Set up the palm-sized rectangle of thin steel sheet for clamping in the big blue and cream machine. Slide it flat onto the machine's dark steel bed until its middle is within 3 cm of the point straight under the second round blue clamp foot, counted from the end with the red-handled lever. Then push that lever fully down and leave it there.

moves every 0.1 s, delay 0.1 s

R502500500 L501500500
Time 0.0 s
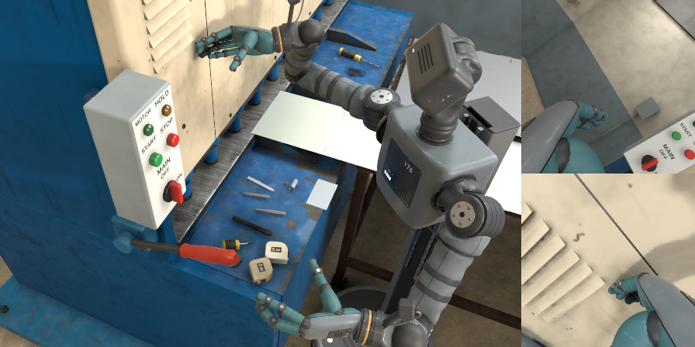C546 R477650486429520433431500573096t515488623i521606624m504606625r487607622l472604602e529694539 L514687364440490579580499561096t515512623i521394624m504394625r487393622l472396602e585747374

R502501497501499500500
R502502492501498500500
R502507483503496499500
R502512473505493498500
R501518465507491497500
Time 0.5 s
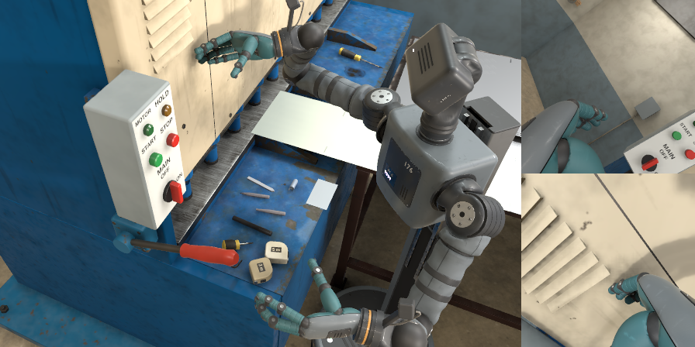C546 R477653478433524429427498568096t515488623i521606624m504606625r487607622l472604602e527695536 L514687364440490579580499561096t515512623i521394624m504394625r487393622l472396602e585747374

R500525460509491497500
R499531460510493498500
R497536464510496498500 L502499500
R495540469510498498500
R493543474509500499500e495514489
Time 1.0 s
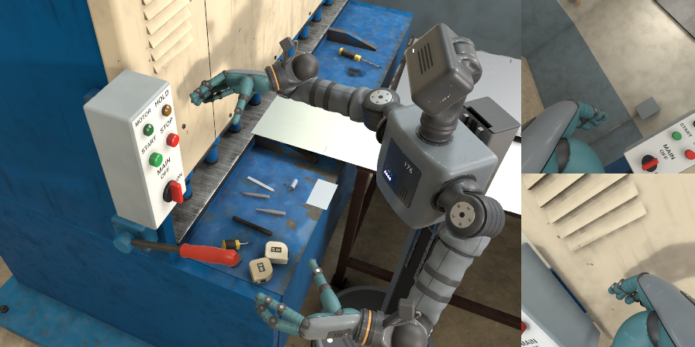C546 R476672458443541429420490559096t515488623i521606624m504606625r487607622l472604602e521700527 L514687364440490579580499561096t515512623i521394624m504394625r487393622l472396602e585747374

R494546480508503500500e497516491
R495549486508505501500e499519492
R496551491508506502500
R499551495507507503500
R503551500507508503500
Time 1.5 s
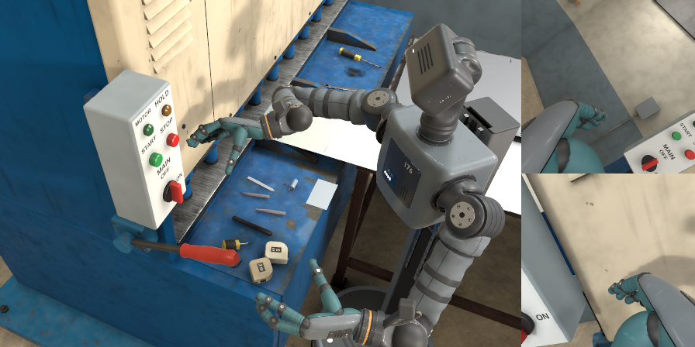C546 R473700451435549441426478564096t515488623i521606624m504606625r487607622l472604602e521711523 L514687364440490579580499561096t515512623i521394624m504394625r487393622l472396602e585747374

R507551504507508504500e507522498
R512550508506509504500e508520500
R517548512506509505500
R522545515506509505500
R526542518506509505500
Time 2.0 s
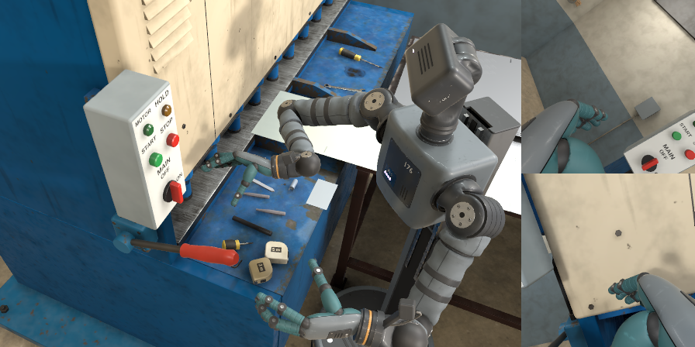C546 R479727457423549459440464571096t515488623i521606624m504606625r487607622l472604602e526724523 L514687364440490579580499561096t515512623i521394624m504394625r487393622l472396602e585747374

R530538519506508505500e524532503
R533535520507507505500e533536506
R537531521507506505500e537532508
R540528522508505505500e539526510
R542525521509505504500e541521511
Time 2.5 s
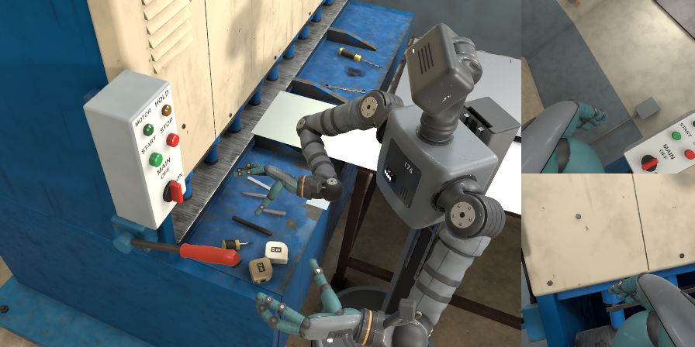C546 R498746469414545475453450572096t515488623i521606624m504606625r487607622l472604602e544740528 L514687364440490579580499561096t515512623i521394624m504394625r487393622l472396602e585747374

R543522521509504503500e542516512
R544520520509502502500e542510514
R545518520510501501500e542504516
R545518520511499499500e543498517
R545519519511498497500e543494518
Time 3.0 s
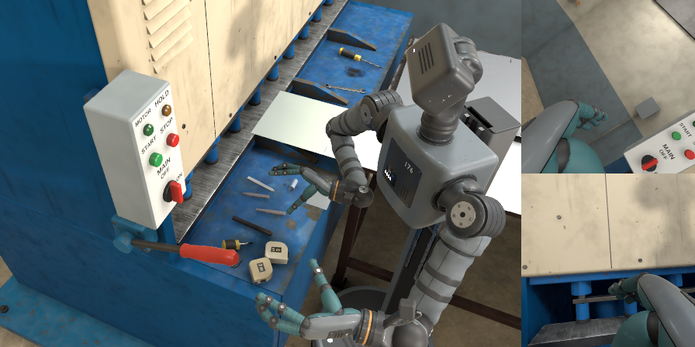C546 R522757481412546487456436563096t515488623i521606624m504606625r487607622l472604602e568744536 L514687364440490579580499561096t515512623i521394624m504394625r487393622l472396602e585746374

R544521519512497494500e543489517
R541524520512497491500e540484517
R537528521512497488500e536481515
R534531523512497486500e533479513
R530532525512499484500e529478511
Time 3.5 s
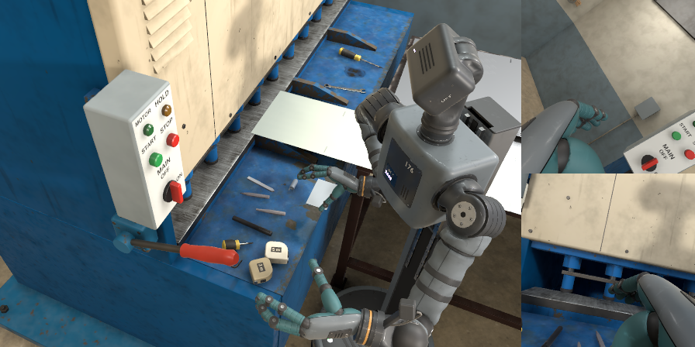C546 R542770491421561493443432546096t515488623i521606624m504606625r487607622l472604602e585738544 L514687364440490579580499561096t515512623i521394624m504394625r487393622l472396602e585747374

R526533527511500483500e519481509
R522532527510501484500
R518529526508503485500
R515525523507504487500
R512519519505503490500
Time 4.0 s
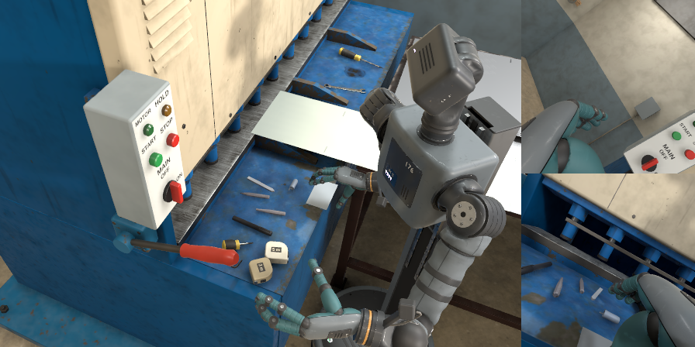C546 R555789507444583509424445535096t515488623i521606624m504606625r487607622l472604602e594728549 L514687364440490579580499561096t515512623i521394624m504394625r487393622l472396602e585747374

R508513514504502492500
R505508509502502495500
R503504504501501498500
hold
hold
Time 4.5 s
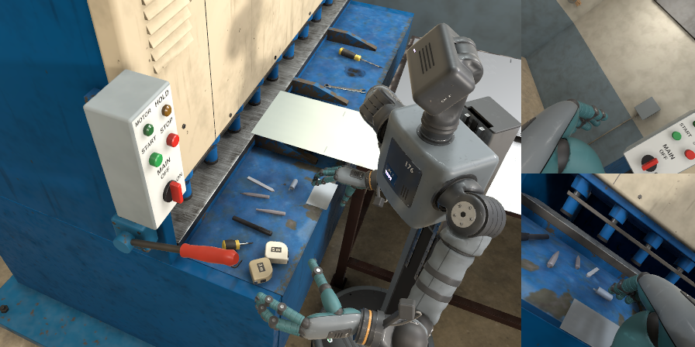C546 R558793512451586514421450535096t515488623i521606624m504606625r487607622l472604602e593727550 L514687364440490579580499561096t515512623i521394624m504394625r487393622l472396602e585747374

R500501501
R498506502
R496512504
R494518505
R493522505
R496521504
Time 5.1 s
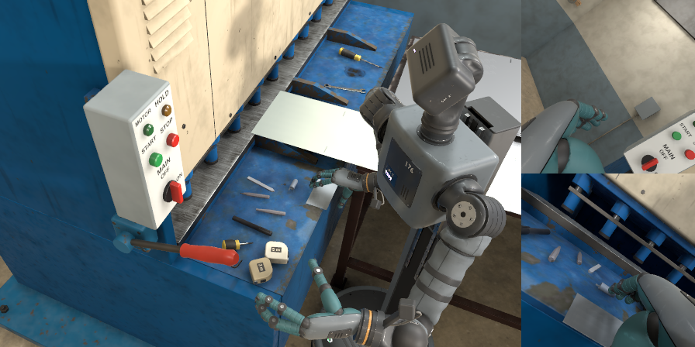C546 R556800513451586514421450535096t515488623i521606624m504606625r487607622l472604602e593730549 L514687364440490579580499561096t515512623i521394624m504394625r487393622l472396602e585747374

R500517501
R507512498
R512505495
R513499495
R511494496m500495501
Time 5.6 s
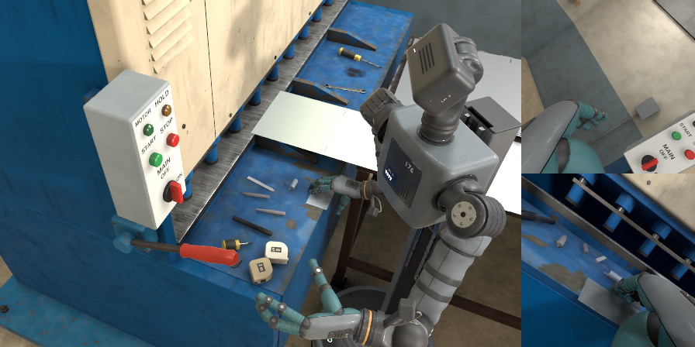C546 R557806513450586514422449535096t515488623i521607624m504610624r487608621l472604602e595733546 L514687364440490579580499561096t515512623i521394624m504394625r487393622l472396602e585747374

R505489498i500498501m500495501
R501487500t500502501i500497501m500495501r500497500l500498501
R503491500502501502500t500508501i500492501m500492500r500491500l500494503
R507496500504502506500t500512501i500487501m500489500r500488500l500492504
R511498499507504510500t500513501i500487500m500489500r500488500
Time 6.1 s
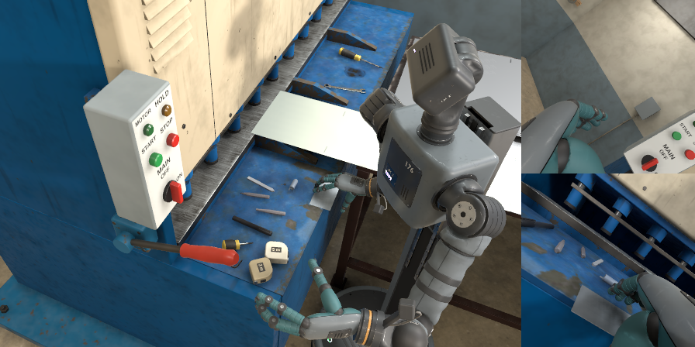C546 R560801512449585516422447535093t515492624i521599626m504600626r488601622l472600604e598732546 L514687364440490579580499561096t515512623i521394624m504394625r487393622l472396602e585747374

R514498497508505513500i500489500m500488500r500488500l500495502
R515498497509505514500i500489500m500488500r500488500l501493503e525515473
R513499498509504514500t500503498i500488500m500488500r500488500l501489503e526512472
R509500499508504512500t500508499i500489500m500488500r500488500l500485502e521510474
R504500500507503510500t500510500i500488500m500488500r500488500l500487500e514508478
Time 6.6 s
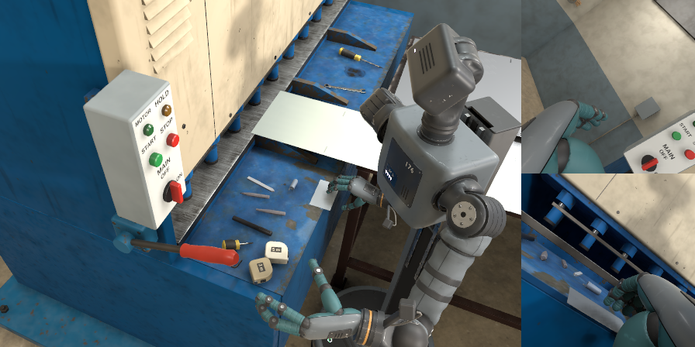C546 R566799512432566532441425530060t515505625i521580626m504581626r488581622l473587609e610740532 L514687364440490579580499561096t515512623i521394624m504394625r487393622l472396602e585747374

R499501502505503509500t500511500i500489500m500488500r500488500l500490499e508507483
R496502503504502507500t500511500i500494500m500494500r500495500l500491500
R496501503503501505500t500511500i500497500m500496500r500496500l500495500e503504491
R497501502502501503500t500503500i500498500l500496500e504501493
Rt501509498i500493498m500495498
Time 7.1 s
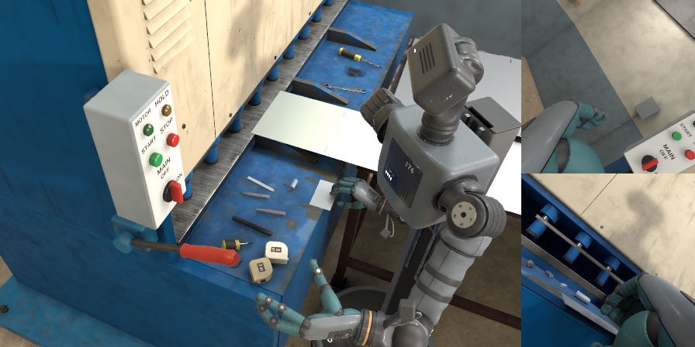C546 R565799513426553540453415526032t515521625i521568626m504568626r488569622l472571609e613743525 L514687364440490579580499561096t515512623i521394624m504394625r487393622l472396602e585746374

Rt500502500i500499500m500499500
Rt500504500i500499500m500499500
R501500501t501514497i500495499m500497499
Rt500501500i500501500m500501500
Ri500503500
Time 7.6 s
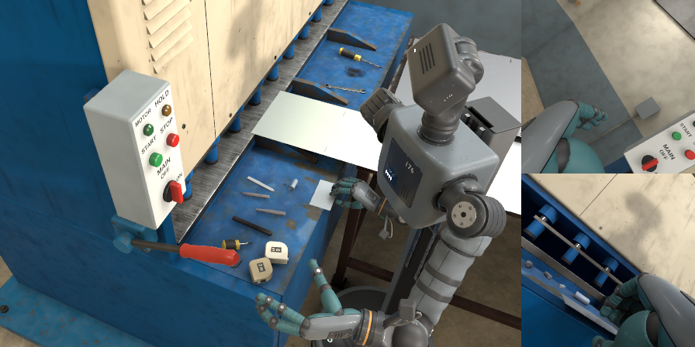C546 R564799513426553541454415525016t516532623i521562624m504564624r488568622l472570609e613743525 L514687364440490579580499561096t515512623i521394624m504394625r487393622l472396602e585747374

R501500501i500505501
hold
R501500501
hold
R501500501
hold
R500500502t500502500i500499500m500499500r500496500l500496500
R497500503500499500500t500505499i500497499e502498501
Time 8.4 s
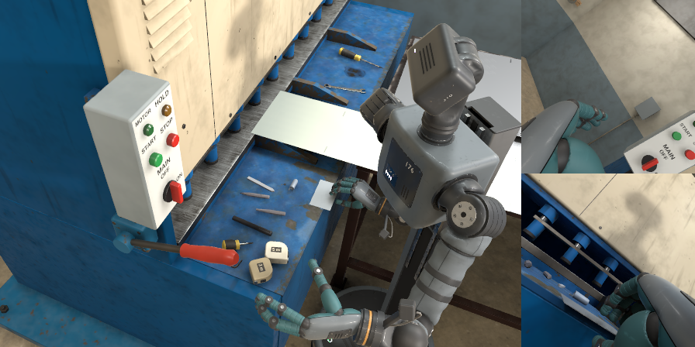C546 R564799513426553541454415525025t515526624i521567625m504567625r488567622l472569609e613743525 L514687364440490579580499561096t515512623i521394624m504394625r487393622l472396602e585747374

R495500504t500501500i500498500m500498500r500498500l500498500e503497501
R495500504500499500500t500502500m500499500r500499500l500499500e502497502
R496500503500498500500t500508498i500496499m500498499l500499500e501498502
Rt500499500i500501500m499500500
Rt500505499i500497499m500498499
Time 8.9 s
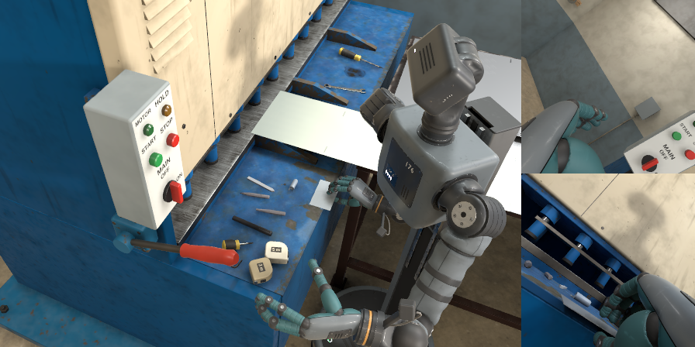C546 R562799514425553539453415524015t515533623i521563625m504565625r488564622l472566609e614741526 L514687364440490579580499561096t515512623i521394624m504394625r487393622l472396602e585746374

Rt500497502i500501501m500499501
Rt500501501i500497500m500496500r500495500l500495500
Rt500501501i500497501m500496501
Rt500504500i500496500m500495500r500495500l500495500
Rt500504500i500496500m500495500r500495500l500495500
Rt500504500i500495500m500495500r500495500l500495500
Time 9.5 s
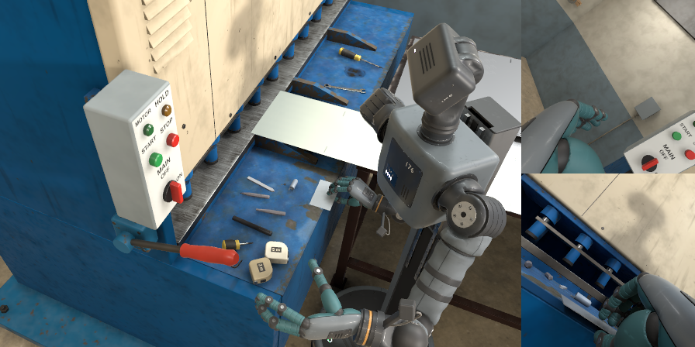C546 R562799514425553539453415524011t515533624i521560625m504560626r488559622l472561609e614741526 L514687364440490579580499561096t515512623i521394624m504394625r487393622l472396602e585746374

Rt500504500i500495500m500495500r500495500l500495500
Rt500505500i500495500m500495500r500495500l500495500
Rt499500500i500495500m500495500
Rt500506498i500497499m500498499r500496500l501497500
Rt501515494i499494497m501497497
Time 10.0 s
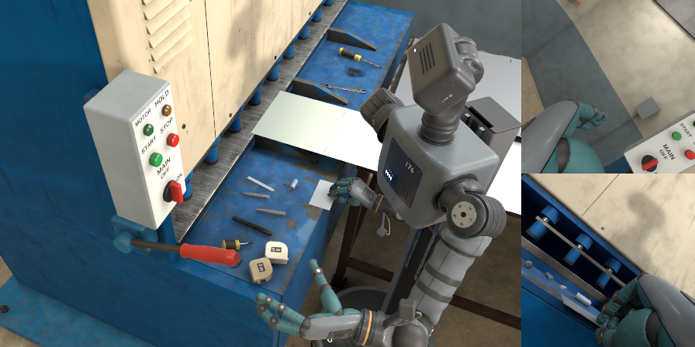C546 R562799514425553539453415524003t515536625i521554626m504554626r488552622l472553609e614741526 L514687364440490579580499561096t515512623i521394624m504394625r487393622l472396602e585746374

Rt502523491i499492496m501496497
Rt502520492r501496498l500499500
Ri500491496m500494497r501494497
hold
Rr501494497
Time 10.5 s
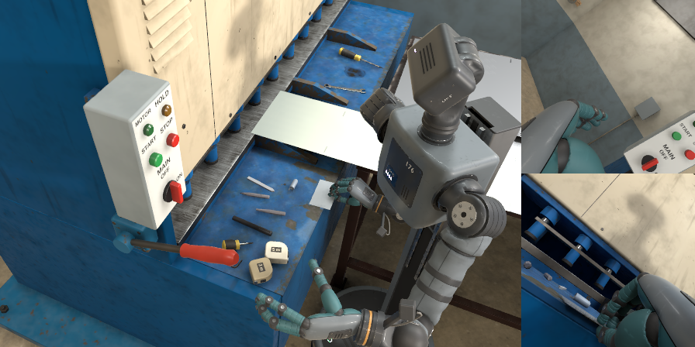C546 R562799514424552540453415523000t515539624i521553625m504554625r487552622l472551609e614741526 L514687364440490579580499561096t515512623i521394624m504394625r487393622l472396602e585746374

hold
hold
R500498501
R500493501
R500485501
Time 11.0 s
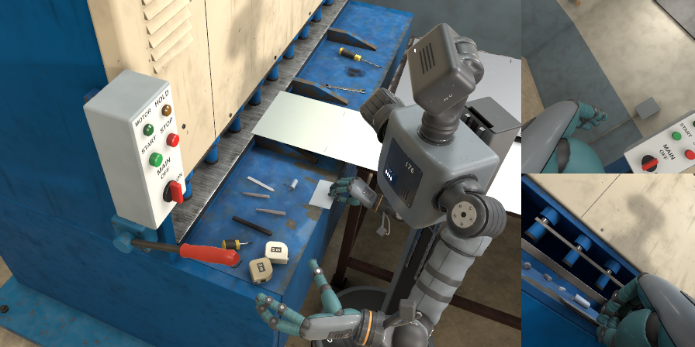C546 R562797514424552539453415523000t515540623i521553625m504553625r487551622l472551609e614740527 L514687364440490579580499561096t515512623i521394624m504394625r487393622l472396602e585747374

R498478502
R495474502
R491472503
R486472504
R481472505t501514495i498489496m500497499r500498499
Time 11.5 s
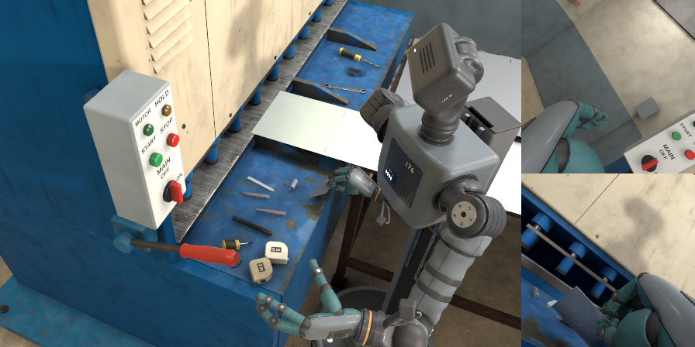C546 R558784516425553539452415524000t516542623i522554625m504552624r488549621l472551609e614732536 L514687364440490579580499561096t515512623i521394624m504394625r487393622l472396602e585746374

R475475506
R470479507500500501500
R463483508
R458487508
R454491508
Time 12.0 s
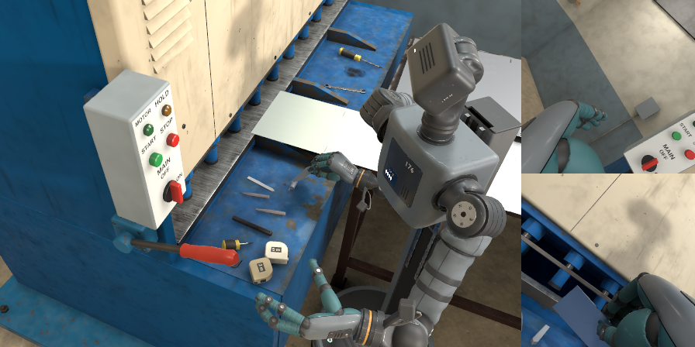C546 R539773519425553539453415524000t516542623i520554625m504552624r487549621l472551609e606729544 L514687364440490579580499561096t515512623i521394624m504394625r487393622l472396602e585746374

R452494508501500502500
R450495508
R450495508
R450495508i500488495
R450495508500499501500e471508502
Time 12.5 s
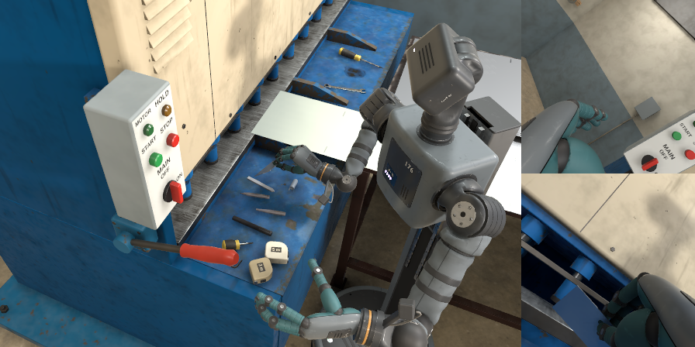C546 R511770523424551540454414524000t516542623i520554625m504552624r487549621l472551609e593734546 L514687364440490579580499561096t515512623i521394624m504394625r487393622l472396602e585747374

R454495508e472507500
R460496507501500501500e476507498
R468497506
R475497504
R484498503
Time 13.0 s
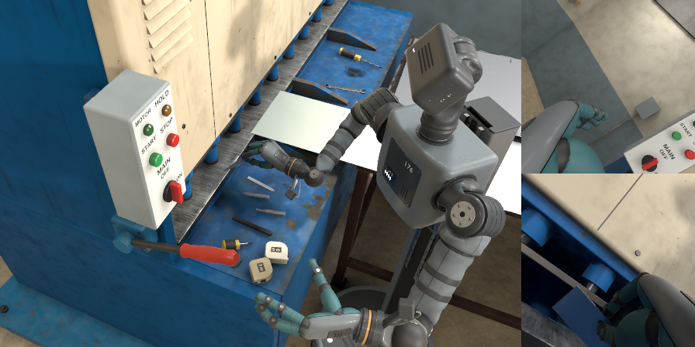C546 R489768526423550540455414523000t516542623i520554625m504552624r487549621l472551609e581738545 L514687364440490579579499561096t515512623i521394624m504394625r487393622l472396602e585747374

R491499502
R496499501
hold
hold
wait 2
Rt500513494i500487494m500498499
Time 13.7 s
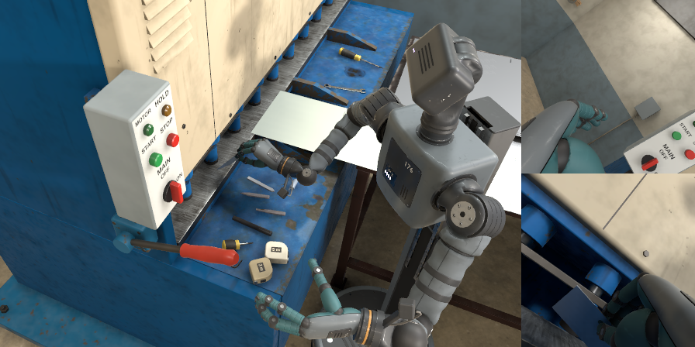C546 R486768526423550539455414523000t516542623i520554625m504552624r487549621l472551609e579738544 L514687364440490579580499561096t515512623i521394624m504394625r487393622l472396602e585747374

R502499499
hold
hold
hold
R500502500
R498504500
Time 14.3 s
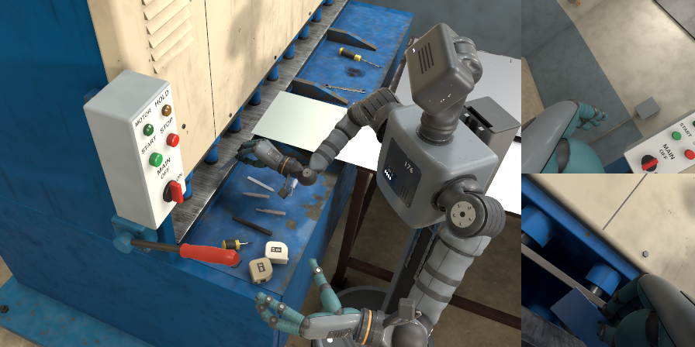C546 R487768526423550540455414523000t516542623i521553625m504552624r487549621l472551609e579738544 L514687364440490579580499561096t515512623i521394624m504394625r487393622l472396602e585747374

R496508502
R495512503
R495515503
R494517503
R494518503
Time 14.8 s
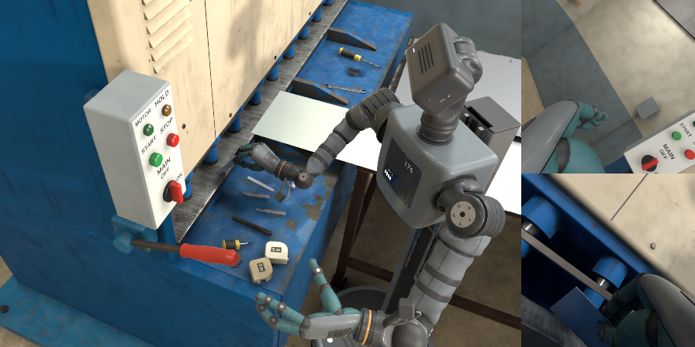C546 R483775527423550540455413523000t516542623i521553625m504552624r487549621l472551609e577742541 L514687364440490579580499561096t515512623i521394624m504394625r487393622l472396602e585747374

R495518502
R495516502t500514495i499490496
R496515503
R497511502
R498507501t501513495i500493497m501498499r501498499
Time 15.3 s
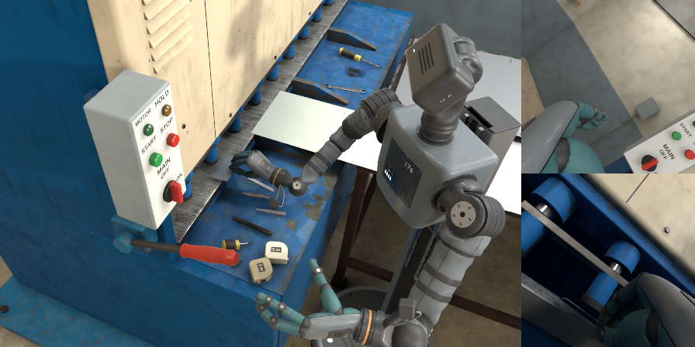C546 R480783529423550540456413522000t515539624i521552624m504552624r487550621l472551609e575746536 L514687364440490579580499561096t515512623i521394624m504394625r487393622l472396602e585747374

Rt500505498i500498499m500499499r500499500
Rt500501500i500501500m500499500r500499500l500501500
Rt500500499i500502500m500501500r500501500l500502500
Rt500500499i500502500m500502500r500502499l500503500
Rt500499499i500503500m500502500r500503499l500503500
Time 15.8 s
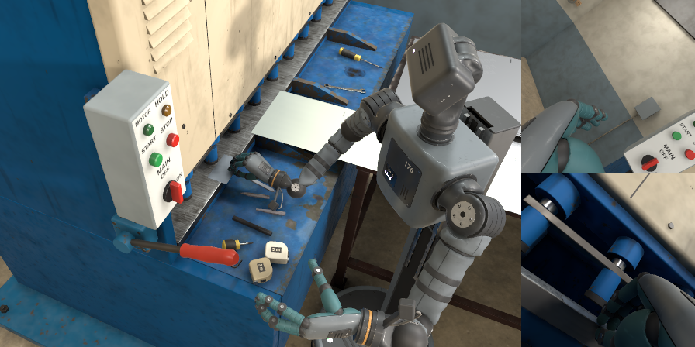C546 R480785529423550540455413522002t515536624i521554625m504554625r487551622l472553609e575746536 L514687364440490579580499561096t515512623i521394624m504394625r487393622l472396602e585747374

Rt500498500i500504500m500503500r500503500l500504500
Rt500498500m500503500r500503500
Rt500498500i500503500m500503500r500503500l500503500
R504499499499500499500t500492500i500508500m500509500r500510500l500512500
R507499498498500498500t500487501i500514501m500514501r500515501l500516500
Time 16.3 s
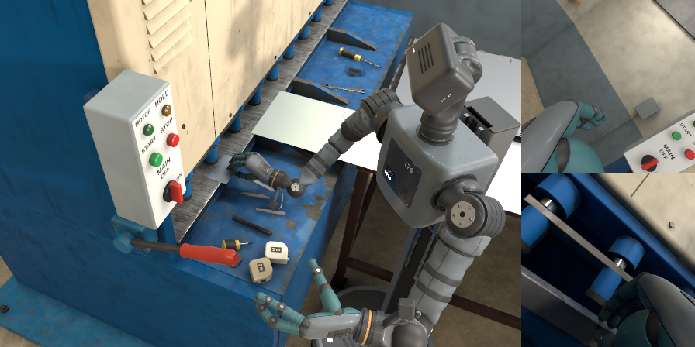C546 R480785529423551539455414523009t515534624i521558624m504558625r487556621l472558609e575746536 L514687364440490579580499561096t515512623i521394624m504394625r487393622l472396602e585747374

R510499496498500496500t500485501i500516501m500516501r500519501l499518500
R512499495497500494500m500511500r500512500l500512500
R512499495497500493500r500507500
R511500494497500493500i500502500
R510502494497499494500e502495505
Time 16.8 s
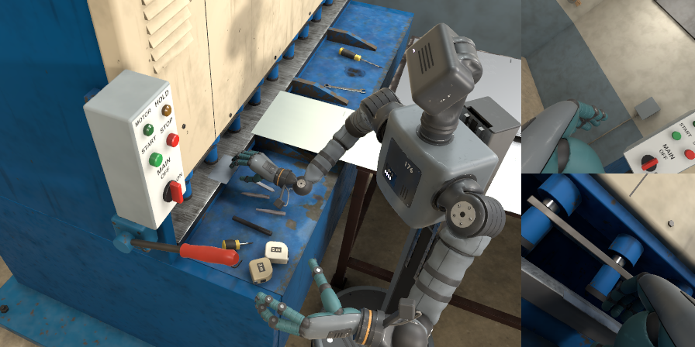C546 R485785526429560537446420527042t515518625i521575625m504576625r487576622l472578609e579743539 L514687364440490579580499561096t515512623i521394624m504394625r487393622l472396602e585747374

R508504494497499495500
R507506495497499495500
R507506495497499495500
R505504496498499496500
R503503497498500497500
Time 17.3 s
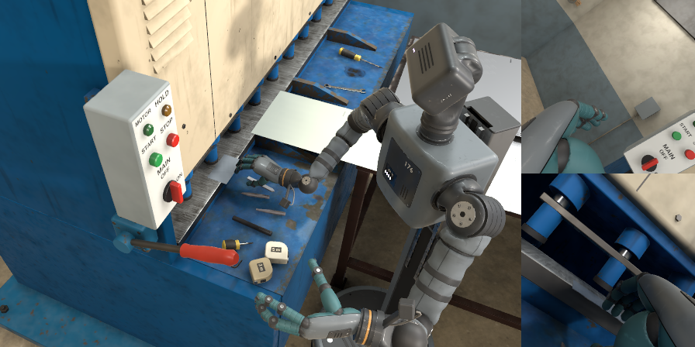C546 R490788523435569532438428530043t515518625i521576625m504576625r487576622l472578609e580741541 L514687364440490579580499561096t515512623i521394624m504394625r487393622l472396602e585747374

R497502501
R491500504
R488499506
R489499506
R492495505
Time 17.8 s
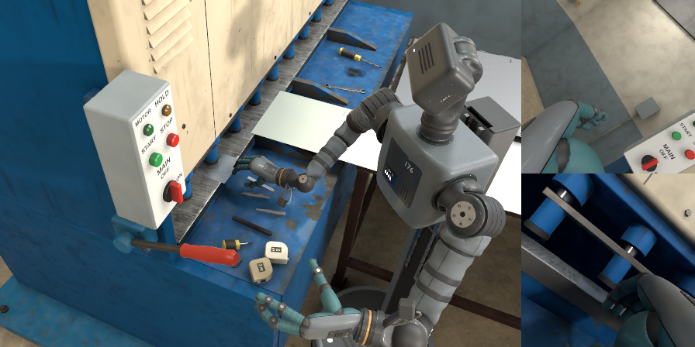C546 R486789525436571531437429531043t515518625i521576625m504576625r487576622l472578609e578742541 L514687364440490579580499561096t515512623i521394624m504394625r487393622l472396602e585747374

R494492503
R494494503
R493499503
R495509503
R498516502
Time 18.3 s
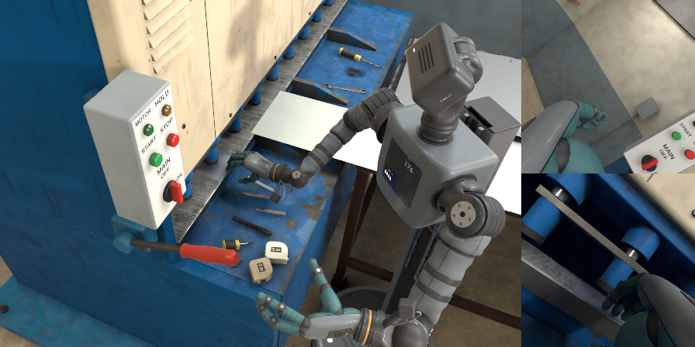C546 R481788527436571531437429531043t515518625i521576625m504576625r487576622l472578609e576742541 L514687364440490579580499561096t515512623i521394624m504394625r487393622l472396602e585747374

R496514502
R492511505
R489510507m501494500r501500500
R489510507i500496500m501493500
R494509505i500495500m501492500r501499500
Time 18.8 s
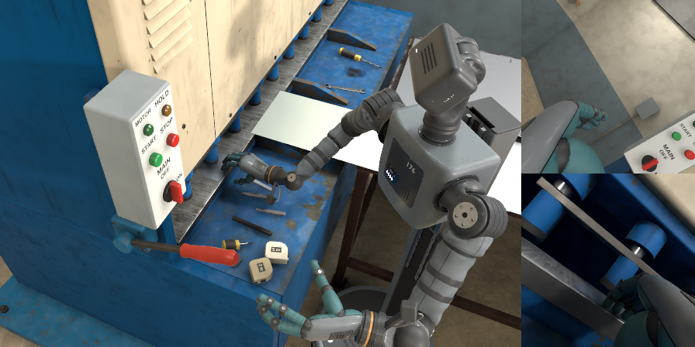C546 R477789528435568532439427530048t515518625i521579625m504581625r487578622l472578609e573743538 L514687363440490579580499561096t515512623i521394624m504394625r487393622l472396602e585746374

Ri500494500m501491500
Rm500490500
Ri499493500m500489499
R502509501m500488499r499499499
R503505501i499493499m500487498
R505498499i500493499e500494507
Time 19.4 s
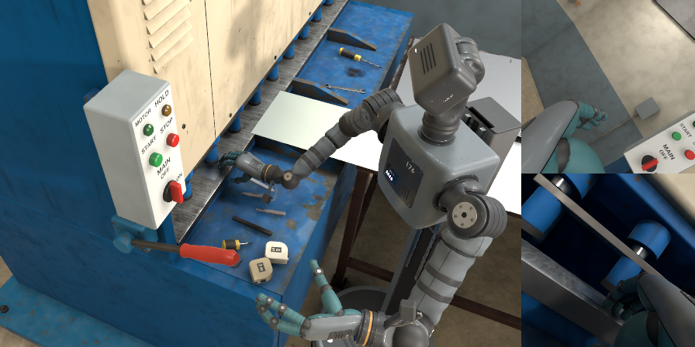C546 R476789529435568532439427530046t515518625i521578626m504580626r488576621l472578609e572743539 L514687364440490579580499561096t515512623i521394624m504394625r487393622l472396602e585746374

R511488493m500487497r500500501
R518479486t500497500i500498500m500492498r500503501l500503500
R524473477500499500500t500492500i500510501m500508500r500509500l500508500
R528473469500498500500t500487500i500517501m500519502r500513500l501510500
R525474463500497500500t500484500i500520500m500521502r500515500l501511498
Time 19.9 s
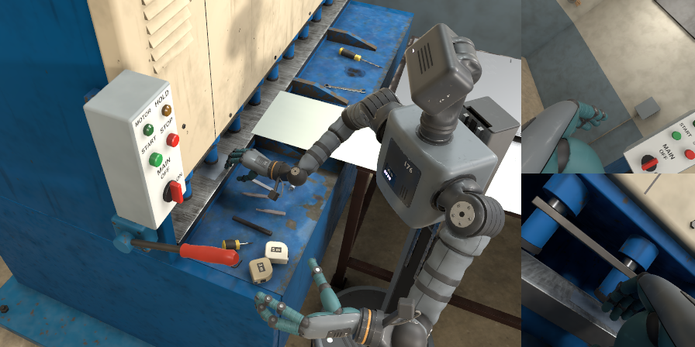C546 R482781523436570531437429531042t515515625i521575625m504570624r487580622l472582609e576740543 L514687364440490579580499561096t515512623i521394624m504394625r487393622l472396602e585747374

R520474460500495501500m500517500e503505495
R513474457500493502500l500506498e498507493
R508474455501491502500e495511489
R506475454501491502500e494514485
R505475454500490502500e492514483
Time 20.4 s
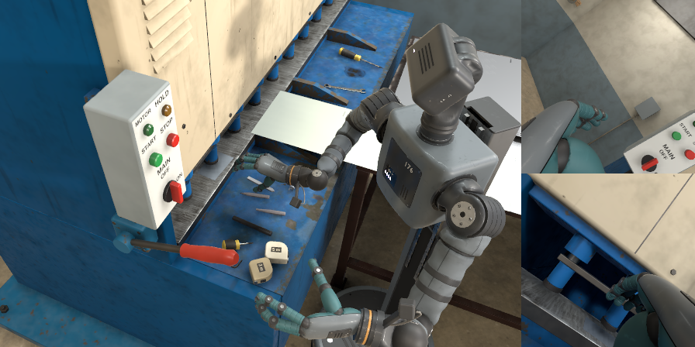C546 R492765498431569523435427522080t515499625i521594625m504594625r487594622l473594607e577745538 L514687364440490579580499561096t515512623i521394624m504394625r487393622l472396602e585747374

R505475454500490502500e490514481
R505475455500490502500
R505475455500490502500
R505475454500489502500
R505475454500489502500
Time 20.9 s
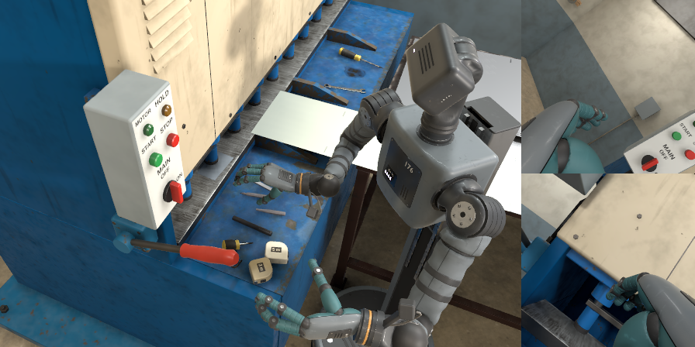C546 R495751472426566511434425510081t515499625i521594625m504595625r487594622l473595607e572753524 L514687364440490579579499561096t515512623i521394624m504394625r487393622l472396602e585747374

R505475455499490502500e483512468
R505475455499490502500e481510466
R504475455500490502500e482508464
R504475455500490502500e482505462
R504476455500490502500e480502463
